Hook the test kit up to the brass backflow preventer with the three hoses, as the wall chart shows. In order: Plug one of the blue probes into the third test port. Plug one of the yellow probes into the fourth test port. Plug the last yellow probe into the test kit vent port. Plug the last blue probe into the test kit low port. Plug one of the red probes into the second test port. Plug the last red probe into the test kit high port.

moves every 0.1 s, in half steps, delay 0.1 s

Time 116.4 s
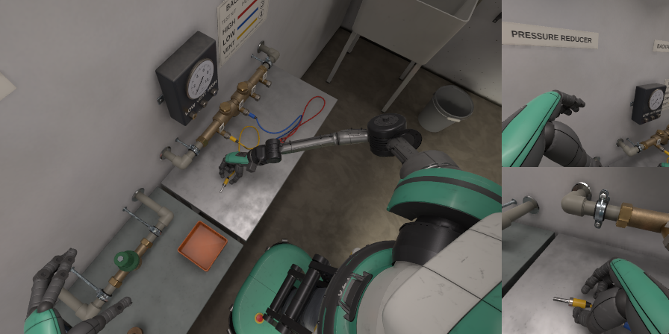C566 R495739343472587458417500556013t515527624i515566625m506544574r490540566l478539559e605660345 L449625252522565573571541442096t515512623i521394624m504394625r487393622l472396602e494659151

R497508498501490498500
R496508500500492500500
R497508501500496500500
R500510500500498500500
R500510500
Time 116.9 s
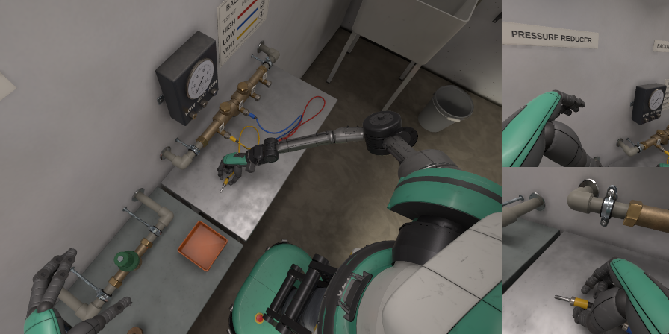C566 R495741342475587457414500551013t515527624i515566625m506544574r490540566l478539559e602659346 L449625252522565573571541442096t515512623i521394624m504394625r487393622l472396602e494659151

R500510500
R501510498
R500510500
R500510500
R500500500
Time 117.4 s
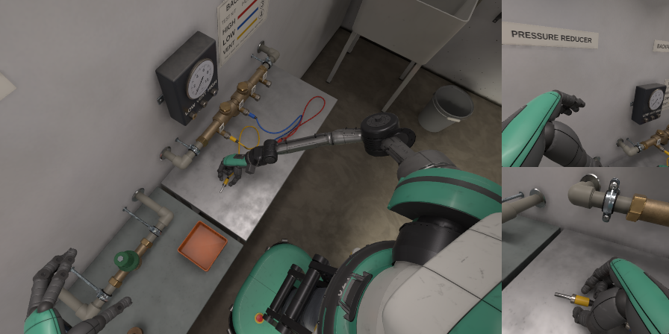C566 R494743342475587457414500551012t516527624i515565625m506544574r490540566l478539559e601660345 L449625252522565573571541442096t515512623i521394624m504394625r487393622l472396602e494659151

hold
R500500500
hold
hold
hold
